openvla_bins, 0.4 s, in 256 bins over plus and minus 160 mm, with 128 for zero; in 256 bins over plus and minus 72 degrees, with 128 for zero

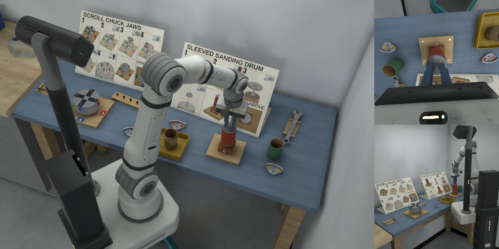R 165 -1 1572, -1 66 75, -94 -26 21, 16. Base. Camera 2203, 1 -66 -75

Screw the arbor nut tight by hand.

128 128 128 128 128 128 63 128 128 128
